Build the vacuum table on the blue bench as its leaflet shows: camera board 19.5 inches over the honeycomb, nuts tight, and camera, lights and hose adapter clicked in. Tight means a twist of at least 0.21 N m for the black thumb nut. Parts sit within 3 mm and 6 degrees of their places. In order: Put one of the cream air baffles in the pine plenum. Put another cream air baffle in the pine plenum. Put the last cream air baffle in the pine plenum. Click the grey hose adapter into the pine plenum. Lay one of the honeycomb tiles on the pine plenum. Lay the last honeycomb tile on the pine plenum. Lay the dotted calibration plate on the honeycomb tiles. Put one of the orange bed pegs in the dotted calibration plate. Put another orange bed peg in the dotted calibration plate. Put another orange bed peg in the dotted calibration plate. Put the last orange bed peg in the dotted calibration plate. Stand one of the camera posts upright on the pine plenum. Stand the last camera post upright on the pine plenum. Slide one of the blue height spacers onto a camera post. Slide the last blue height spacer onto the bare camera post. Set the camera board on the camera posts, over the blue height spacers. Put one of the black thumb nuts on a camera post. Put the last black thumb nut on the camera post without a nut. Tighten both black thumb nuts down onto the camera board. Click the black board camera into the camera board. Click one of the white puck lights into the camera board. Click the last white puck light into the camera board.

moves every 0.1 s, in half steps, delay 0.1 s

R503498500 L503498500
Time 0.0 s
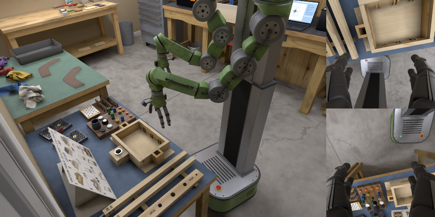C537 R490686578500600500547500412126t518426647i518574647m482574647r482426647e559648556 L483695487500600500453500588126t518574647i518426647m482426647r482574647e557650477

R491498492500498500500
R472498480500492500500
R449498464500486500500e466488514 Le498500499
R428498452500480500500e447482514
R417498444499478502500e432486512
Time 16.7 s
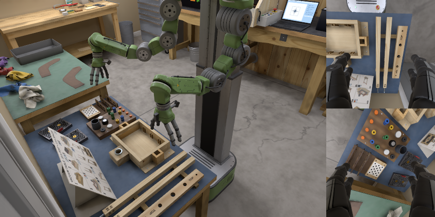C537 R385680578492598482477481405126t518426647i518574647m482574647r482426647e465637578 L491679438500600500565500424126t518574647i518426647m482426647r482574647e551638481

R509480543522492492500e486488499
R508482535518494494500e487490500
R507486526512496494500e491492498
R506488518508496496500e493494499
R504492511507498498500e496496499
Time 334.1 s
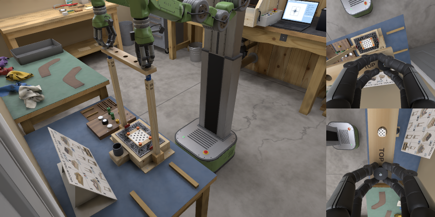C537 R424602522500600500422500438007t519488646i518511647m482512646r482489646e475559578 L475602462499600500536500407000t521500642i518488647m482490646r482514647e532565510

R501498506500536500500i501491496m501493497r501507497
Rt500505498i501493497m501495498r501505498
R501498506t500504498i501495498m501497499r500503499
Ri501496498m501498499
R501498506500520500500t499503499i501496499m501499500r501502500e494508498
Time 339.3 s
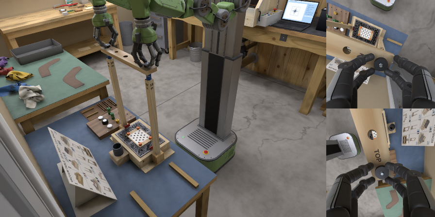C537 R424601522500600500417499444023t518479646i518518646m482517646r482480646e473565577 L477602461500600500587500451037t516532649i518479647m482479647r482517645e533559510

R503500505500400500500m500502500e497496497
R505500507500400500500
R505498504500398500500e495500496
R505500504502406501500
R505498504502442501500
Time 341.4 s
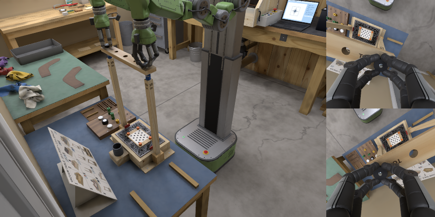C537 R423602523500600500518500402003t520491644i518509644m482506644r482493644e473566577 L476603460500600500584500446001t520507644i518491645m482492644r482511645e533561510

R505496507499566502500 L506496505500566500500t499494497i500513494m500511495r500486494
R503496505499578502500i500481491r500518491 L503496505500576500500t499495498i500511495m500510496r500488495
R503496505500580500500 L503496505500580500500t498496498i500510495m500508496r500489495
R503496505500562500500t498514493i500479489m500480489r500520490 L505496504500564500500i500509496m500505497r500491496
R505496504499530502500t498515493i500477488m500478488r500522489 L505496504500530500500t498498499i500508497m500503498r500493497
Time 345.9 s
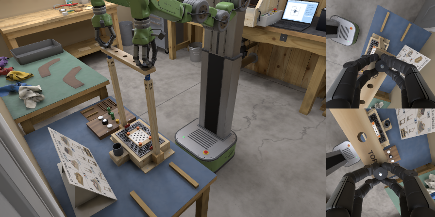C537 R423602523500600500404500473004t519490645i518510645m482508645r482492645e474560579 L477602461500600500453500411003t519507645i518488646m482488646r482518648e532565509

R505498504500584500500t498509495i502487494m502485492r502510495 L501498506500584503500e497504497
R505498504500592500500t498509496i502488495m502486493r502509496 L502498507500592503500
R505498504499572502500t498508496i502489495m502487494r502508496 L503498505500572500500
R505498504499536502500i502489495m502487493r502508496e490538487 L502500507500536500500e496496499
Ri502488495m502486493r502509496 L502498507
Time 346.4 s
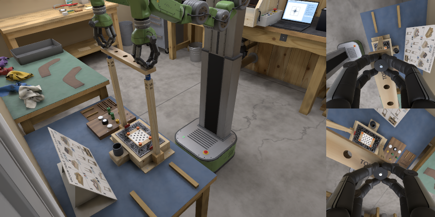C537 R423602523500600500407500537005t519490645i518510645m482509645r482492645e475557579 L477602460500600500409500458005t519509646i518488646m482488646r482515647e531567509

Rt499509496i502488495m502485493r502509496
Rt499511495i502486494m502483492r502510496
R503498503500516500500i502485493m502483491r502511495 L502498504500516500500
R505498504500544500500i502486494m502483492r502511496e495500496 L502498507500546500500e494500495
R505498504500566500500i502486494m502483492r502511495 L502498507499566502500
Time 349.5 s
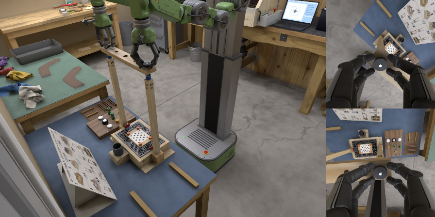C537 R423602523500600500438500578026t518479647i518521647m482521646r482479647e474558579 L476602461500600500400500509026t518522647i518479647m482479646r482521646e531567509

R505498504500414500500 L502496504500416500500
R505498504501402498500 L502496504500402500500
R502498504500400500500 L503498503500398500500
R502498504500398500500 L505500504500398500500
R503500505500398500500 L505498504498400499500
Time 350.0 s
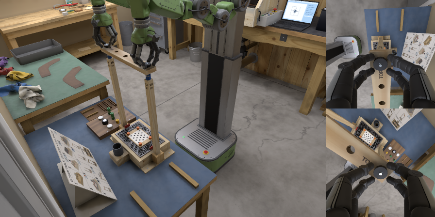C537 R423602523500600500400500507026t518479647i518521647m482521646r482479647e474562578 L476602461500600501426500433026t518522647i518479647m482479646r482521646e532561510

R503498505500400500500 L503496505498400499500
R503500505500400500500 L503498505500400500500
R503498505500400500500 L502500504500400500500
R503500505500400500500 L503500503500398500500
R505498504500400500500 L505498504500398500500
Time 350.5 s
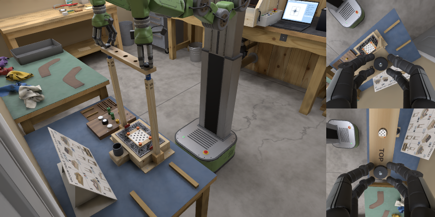C537 R423601523500600500437500422026t518479647i518521647m482521646r482479647e473566577 L476602461500600500513500401026t518522647i518479647m482479646r482521646e533559510

R505500504500398500500 L503498505500400500500
R505498504500398500500 L503498505500400500500
R503498505500406500500 L505498504500406500500
R503498505500442500500 L503500503500442500500
Re503482503 L502500504500480500500
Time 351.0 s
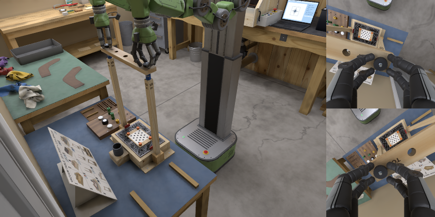C537 R423601523500600500522499402026t518479647i518521647m482521646r482479647e472567577 L477602461500600500586500448026t518522647i518479647m482479646r482521646e533559510

hold
hold
hold
hold
hold
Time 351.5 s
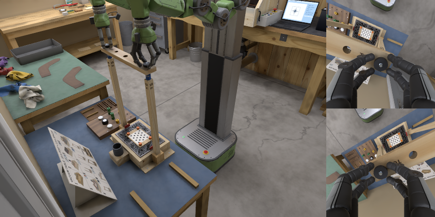C537 R423602523500600500525500403026t518479647i518521647m482521646r482479647e473565577 L476602461500600500587500451026t518522647i518479647m482479646r482521646e533558510

hold
R502498504
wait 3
R505502507t500505500i500495500m500495500r500505500 L505500504t500495500i500505500m500504500r500495500
Rm500490500 L503502503e495514493
Rt500505500i500495500m500494500r500505500e497500497 L503502503t500495500i500505500m500504500e493518492
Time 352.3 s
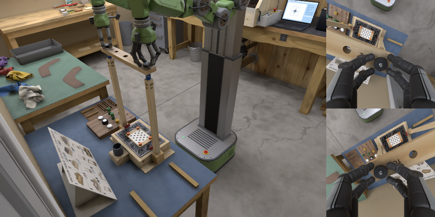C537 R423602523500600500525500403024t518480647i518520647m482520646r482479647e473565577 L476602461500600500587500451025t518521647i518480647m482479646r482521646e533558511

Rt500505500i500495500m500496500r500505500 Lt500495500i500505500m500504500r500495500
R503498503t500505500i500495500m500497500r500505500 L505498504500502500500t500495500i500504500m500504500r500495500
R505500504500502500500t500505498i500491497m500492497r500509497 Lm500504500
Rt500515492i500477488m500477488r500523488 Lt500495498i500508497m500508497r500493497
R503500505500504500500t500519489i500472483m500471483r500527484 L503500505500504500500t500486493i500520490m500520491r500481491
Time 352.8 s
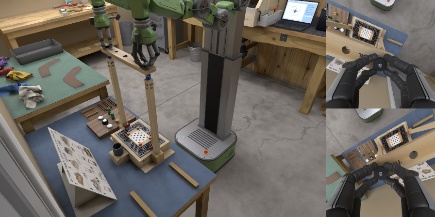C537 R423602523500600500524500403011t518487647i518514647m482513647r482486647e473565577 L476602461500600500587500450011t518513647i518486647m482484647r482514647e533561510

R503498505499518502500t500515492i500478488m500478488r500520489 L502500504500518500500i500521489m500520490r500480490
R503494505499536502500t500514494i500479490m500479490r500519491 L503498503499536502500t500490495i500517492m500515493r500485493
R503494505500558500500t499518492i500475487m500474487r500524488 L505496504499558502500r500485493
R503494505500574500500t499521489i500473484m500470482r500527485 L506496505500574500500t499491496i500518492m500513494r500484493
R502494507500580500500t498519489i500471481m500468480r500530481 L507496503500580500500t498491496i500519492m500514494r500484493
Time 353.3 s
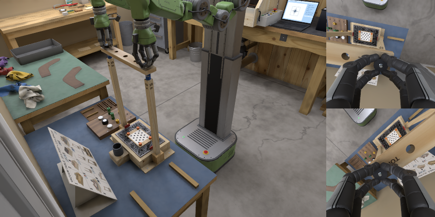C537 R423603523500600500498500400000t520494644i518506644m482508644r482492644e474563578 L476603461500600500571500430002t520507644i518489645m482492644r482509644e533563510

R504494508500576500500t498513493i500477486m500476486r500525486 L507494503500576500500t498494498i500516493m500511495r500485494
R504494508499550502500t498508496i500483491m500483491r500518491 L506494505498548499500t497498499i500513494m500506497r500489495
Rt498505498i500489495m500489495r500512495 Lt497501500i500510496m500501499r500493497
Rt498502499i500493497m500493497r500508497 L507494503499504502500t497504501i500507497m500497501r500496498
R502496507500504500500t498501500i500496498m500495498r500506498 Lt497505502i500505498m500495502r500498499
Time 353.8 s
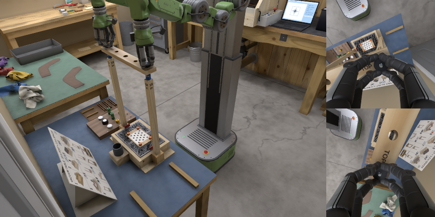C537 R424603523500600500451500413000t521495644i518505644m482505644r482493644e475559579 L476603461501600500528500404000t522503643i518489646m482497643r482509645e532565509

R502496507t498500500i500498499m500497499r500504499 Lt497506502i500504499m500494502r500499500
Rt498499501i500499500m500498500r500502500 Lt497506502i500503499m500493502r500499500
Rt498498501i500501500m500499500r500501500 L506496502500506500500t497505502i500503499m500493502r500501500
Ri500501500m500501500r500500501 L505496504500538500500t497505502i500503499m500493502r500501500
Rm500499500 L505498504500574500500m500494502
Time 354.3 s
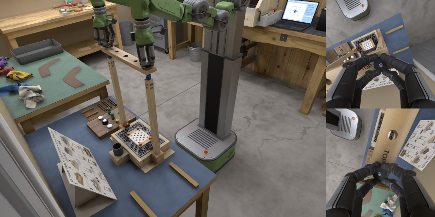C537 R423602523500600500450500413002t521492645i518509646m482507645r482492646e475559579 L476602461500600501526501403003t521506644i518487646m482494643r482511645e532565509

Ri500498500r500499500 L505498504500590500500t498503502i500506499m500495502r500498500e495504496
Ri500498500m500500501 L505498504499586502500t498502501i500507498m500496501r500497499e498498499
Ri500499500 L505498504499556502500t499498499i500511496m500497501r500496499
Rt498500500 Li500511496m500496501r500498499
Lt499499499i500509497m500496502
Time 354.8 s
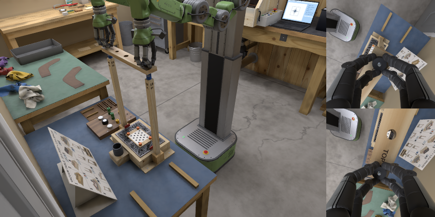C537 R424602523500600500449500414003t521491646i518510646m482507646r482491646e475558579 L476602461500600500461500408011t520510646i518483648m482494643r482509645e532566509

hold
L506498502500506500500t499497499i500511496m500498501r500498499
L506498502500538500500t499495498i500513495m500500499r500495498
Re495502496 L506498502500572500500t499494498i500514495m500502499r500494498e495500496
L506498502498590499500t499496498m500499500r500495498e497500497
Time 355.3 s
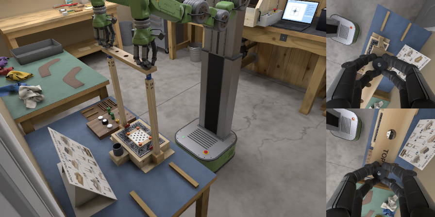C537 R423602523500600500449500414003t521491646i518510646m482507646r482491646e475558579 L476602461500600501448501414010t519510645i518483648m482495643r482509644e531566509

L506498502497586500500t499498499i500514495m500497502r500496498
L507498501499554502500t498500500i500512496m500492504r500496499
L507500501500520500500t498501501i500510497m500489506r500497499
Lm500488506
Lt499501500m500487506
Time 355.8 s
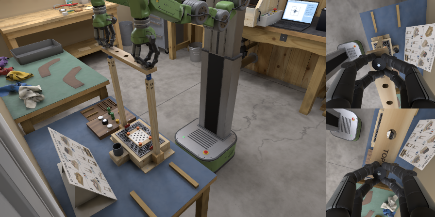C537 R424602523500600500449500414003t521491646i518510646m482507646r482491646e475559579 L476602461500600500410500456010t520508645i518482648m482502639r482513646e531567509

L507502501500504500500t499501500i500509497m500485506r500498499
L507502501500522500500
L507502501500540500500t500501501i499508498m499484507r500499500
L507502501498548499500t499500500i500511497m500488506r500496499
L508502499498548499500t500498499i500512496r500495498
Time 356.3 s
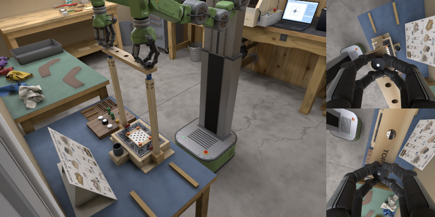C537 R424602523500600500449500414003t521491646i518510646m482507646r482491646e475559579 L476602461500600501404500471013t519510646i518481648m482501639r482513646e531567509

L508504499500530500500t500499499i500510496r500496498
L508504499500510500500i500509497m500487506r500497499
Lt500501500
Lt500499500i500511496m500488506r500494498
Rt498499501m500501500r500498501 Lt500498499i500510497m500492504r500495498
Rt498496501i500502500m500504500r500496501 Lt500499499i500503499m500497501r500498499
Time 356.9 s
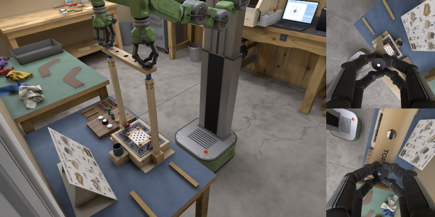C537 R424602523500600499449499414003t521491646i518510646m482508646r482492646e475559579 L476602461499600500400500493012t519510646i518482648m482502639r482513646e531567509

Rt498491501i500507500m500510500r500491501 Lt500501500i500499500m500499500r500501500
Rt498488501i500510501m500513501r500487501 Lt500502500i500498500m500498501r500502500
Rt497489500i500510500r500487501 Lt500502500i500497500m500497501r500502500
Rt498492500r500490500 Lt500503500i500497500m500495502r500502500
Rt499498500m500503500r500496500 Lt500507501i500495500m500487504r500505500
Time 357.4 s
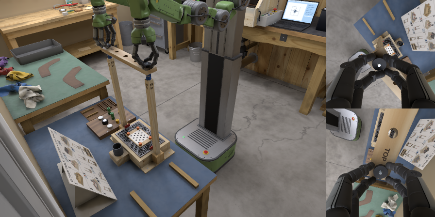C537 R423602523500600500449500414025t519479647i518520647m482520647r482480647e475559579 L476602461500600500400500493016t519512645i518480648m482503637r482516647e531567509

Ri500501500r500499500 Lt500509501i500497499m500477508r500505500
Li500499499m500471509
Rr500501500 Li500501499m500469509
Li500503499m500468509
Li500505498m500467508r500501500
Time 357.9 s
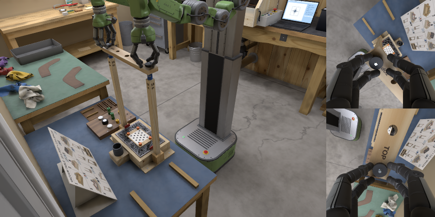C537 R423602523500600500449500414028t518478647i518522647m482521647r482478646e475559579 L476602461500600500400500493030t519521646i518475648m482487643r482521647e531567509

Li500503499m500493502
Li500501500m500509499
Lm500514498
hold
Lm500505499
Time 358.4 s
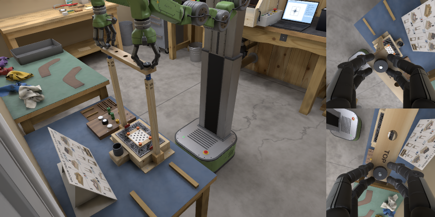C537 R423602523500600500449500414028t518478647i518522647m482521647r482478646e475559579 L477603460500600500400500493027t519521646i518479647m482475647r482522647e531568508

R502500507 L502496507
hold
L503498505
hold
hold
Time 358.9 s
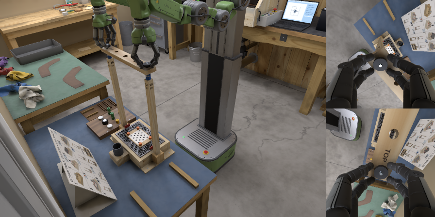C537 R423602523500600500449500414028t518478647i518522647m482521647r482478646e475559579 L476602461500600500400500493027t519521646i518479647m482478646r482522647e531567509

hold
R503498505t500501500i500499500 Lm500501500r500499500
R503498505500496500500 L505496504500496500500
R503498505500488500500e492516494 L505496504500488500500e497490497
R505496504500476500500 L505496504500476500500
R505498504500450500500e492520491 L503496505500442500500
R503496503500424500500 L502496504500410500500
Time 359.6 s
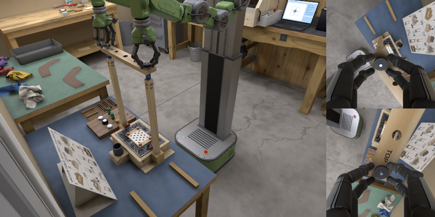C537 R423602523500600500458500409026t518479647i518521647m482521647r482478646e474561579 L476602461500600500401500483027t519521646i518479647m482479646r482521647e532566509

R502498504500412500500 L502498504500396500500e500480500
R503496505500416500500 L505496504500392500500e498490499
R503500505500448500500e494508495 L505498504500392500500e495502496
L503500505500392500500e495502496
R505498504500498500500 L505498504500392500500e495500496
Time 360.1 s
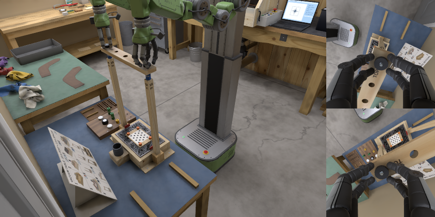C537 R423602523500600500524500403026t518479647i518521647m482521647r482478646e473565578 L476602461500600500456500410027t519521646i518479647m482479646r482521647e532562510

L505498504500392500500e494502495
L503498503500392500500e494500495
L502500504500392500500e494498495
L503500505500392500500e495498496
L503500505500400500500e495500496
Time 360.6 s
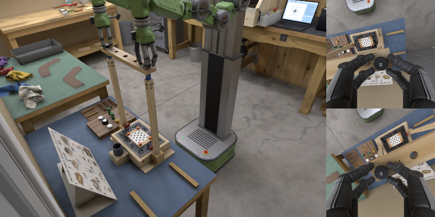C537 R423602523500600500525500403026t518479647i518521647m482521647r482478646e473565578 L476601461500600500555500416027t519521646i518479647m482479646r482521647e532562510

L503498505500438500500
L503498503500478500500
L503498503
hold
hold
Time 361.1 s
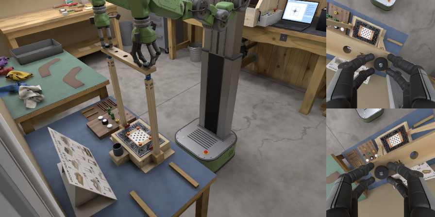C537 R423602523500600500525500403026t518479647i518521647m482521647r482478646e473565578 L476602461500600500588500452027t519521646i518479647m482479646r482521647e532562510

hold
R503498503
L504500501
hold
hold
hold
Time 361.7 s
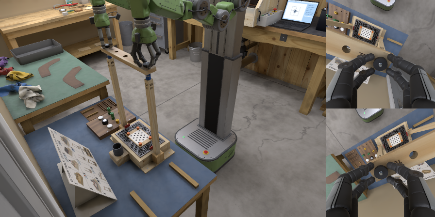C537 R423602523500600500525500403026t518479647i518521647m482521647r482478646e473565577 L476602460500600500587500451027t519521646i518479647m482479646r482521647e532562510

R505500504t500505500i500495500m500494500r500505500 L503500505t499495500i500505500m500505500r500495500
R505502504 L503502505t499490500m500510500
R505502504500502500500t500505500i500495500 Li500505500m500505500r500495500
Rt500505500i500495500m500494500r500505500 L505498504500502500500t500495500i500505500m500505500r500495500
Ri500495500r500505500 Lt500498500i500505500m500503500r500495500
Rt500501499i500498499m500498499r500501499 Lt500495498i500508497m500508497r500492497
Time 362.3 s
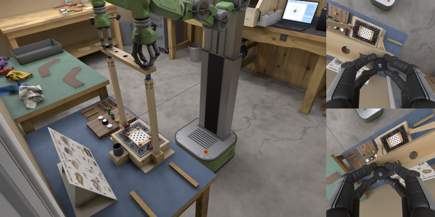C537 R424602523500600500524500403013t518486647i518515647m482515647r482484646e473565577 L477602461500600500587500451012t518513647i518485647m482485647r482515647e533562510

R503498505500502500500t500506498i500491497m500490496r500509497 Lt500484492i500521489m500523489r500479489
R503498505500504500500t500511495i500484493m500483492r500515493 L503498503500504500500t500477487i500532481m500533480r500468481
R503498505499518502500t500515493i500479490m500478489r500521490 L503498503500520500500t500481490i500525486m500528484r500474485
R503498505499536502500t500515493i500480490m500479490r500519491 L505496504500536500500i500523488m500526486r500479489
R503496505500558500500t500513494i500483492m500481491r500515493 L505494507500556500500t499485492i500521489m500524487r500481490e491518492
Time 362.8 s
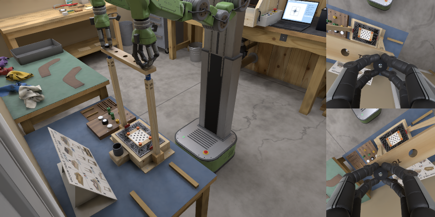C537 R423603523500600500515500401003t519490645i518509645m482510645r482490644e473565578 L476603460500600500581500442001t520508644i518491644m482491644r482507644e532563510

R503496505500574500500t500511495i500485493m500482492 L506494505499572502500t498486493i500520490m500521489r500482491
R503496505500580500500t499508497i500489495m500486494r500512495e497490500 L505496504499578502500t498489495i500520491m500518491r500482491e495510493
R504496508500576500500t499506498i500491496m500490496r500509497e494502498 L506494502500574500500t497492496i500517492m500512493r500486493e495496496
R502496507499550502500t499506498i500495498m500491497r500504499 L507494503500548500500t497500500i500513495m500503498r500491496
Rt499504498i500498499m500494497r500502499 Lt497503502i500511496m500501500r500491497
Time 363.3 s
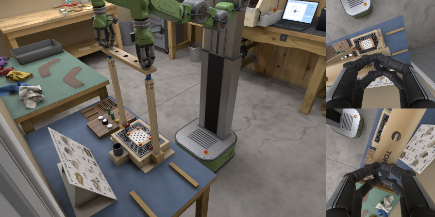C537 R424602523500600500453500411000t520490646i518505644m482509645r482493644e474562578 L476603461500600501531501405000t521497641i518489645m482501641r482509644e531566509

R502496507500506500500t499503499i500501500m500496498r500499500 Lt497506504i500509498m500498502r500493499
Rt499502500i500502501m500497499r500498501 Lt497507504i500507498m500495502r500495499
Rt499501500i500503501m500498500r500497501 Lt497508504i500506498m500493502r500496499
Ri500504501 Lt498508504i500505499m500492503r500496499
Rt499499500i500506501m500501500r500494501 Lt498511504i500502499m500489504r500500499
Rt499494500i500511502m500506500r500490502 Lt498518505i500496500m500482505r500506501
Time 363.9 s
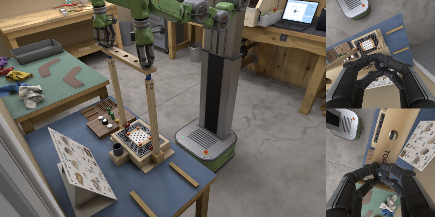C537 R424602523500600500451500413002t520489646i518506645m482511646r482492645e474562578 L476602461500600501528501404000t522498642i518487647m482501642r482511646e532566509

Rt499490500i500514502m500510500r500487502 Lt497522505i500492500m500478505r500510501
Rt499491500i500513502m500510501r500488502 Lt497524505i500492500m500476505r500511501
Ri500508500m500506500r500492501 Lt497524505i500493500m500477504r500507500
Rt500498500i500503500r500497500 Lt498510502i500497500
Lt499501500m500497500
